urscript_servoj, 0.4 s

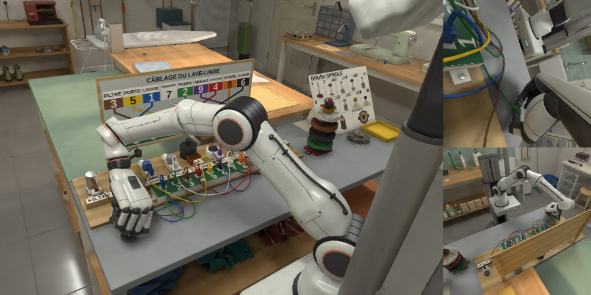R joints -29 45 71 -16 116 133, 511 360 4, -7 43 -90, -92 -38 -11, 0, tips 24 49 155, 26 79 157, 9 62 105, -14 57 94, -30 55 84. Torso joints 401. Base. Camera -200 540 727, 70 -50 -51, -55 -83 6
servoj([-0.5001, 0.7895, 1.2441, -0.2753, 2.0277, 2.3186])
rq_move(255)
set_thumb([0.024, 0.049, 0.155])
set_index([0.026, 0.079, 0.157])
set_middle([0.009, 0.062, 0.105])
set_ring([-0.014, 0.057, 0.094])
set_little([-0.030, 0.055, 0.084])
set_torso([0.401])
set_base([0.000, 0.000, 0.0000])

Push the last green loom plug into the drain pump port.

rq_move(254)
set_thumb([0.025, 0.053, 0.153])
set_index([0.026, 0.076, 0.155])
set_middle([0.009, 0.061, 0.096])
set_ring([-0.014, 0.057, 0.086])
set_little([-0.029, 0.057, 0.078])
set_base([0.000, 0.000, 0.0001])
